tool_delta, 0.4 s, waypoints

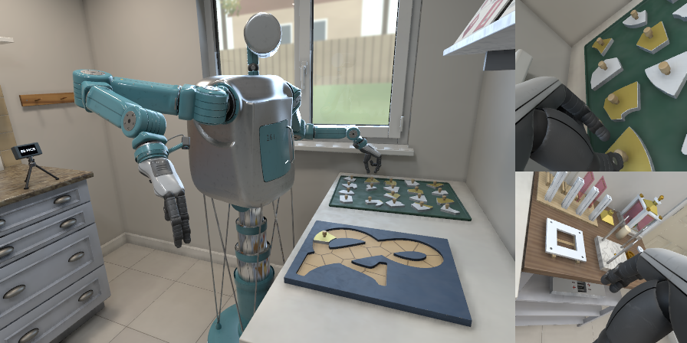R -176 269 549, 0 100 0, 49 0 -87, 96, tips 15 -12 123, 21 106 124, 4 106 125. L 562 456 1473, -1 100 -1, -100 -1 6, 8, tips 15 -30 124, 15 -63 125, 6 -43 74. Base. Camera 527, -1 28 96, 100 4 0

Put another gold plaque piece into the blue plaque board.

R500500500 L493496502501499498499t500500500i500501500m500500500 B500500500
